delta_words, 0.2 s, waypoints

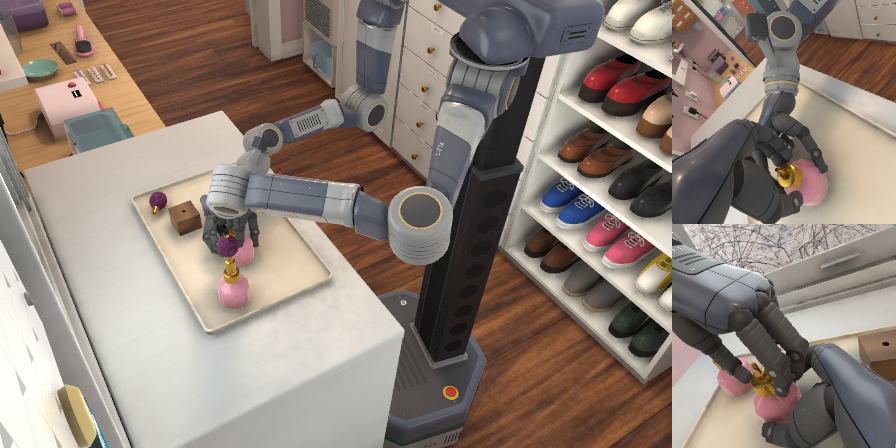R -169 902 847, 31 55 -78, -93 0 -37, 51, tips 16 13 124, 25 79 126, 7 79 125, -10 44 56, -22 42 51. L -166 856 842, 1 100 0, 32 0 -95, 38, tips 15 -20 124, 24 -73 126, 6 -73 125, -9 -39 63, -21 -40 58. Base. Camera 936, 2 70 71, 100 -3 0

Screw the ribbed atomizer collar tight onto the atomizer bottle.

R right 1 down 3 near 1 tipaway 0 close 15t500538489i497481497m498481495r500499500l500500500 L right 1 down 1 ccw 22 open 1t500500500i500500500m500500500r500500501l500500501 B500500500
